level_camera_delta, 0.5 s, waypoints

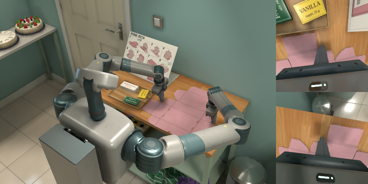R 396 1287 1227, 11 98 14, -58 18 -80, 0. L 95 1287 1442, 10 98 14, 58 -18 80, 0. Base. Camera 1301, -3 64 77, 100 5 0

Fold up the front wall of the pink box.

R456502438500502501501 L463501443499502500500 B500500500
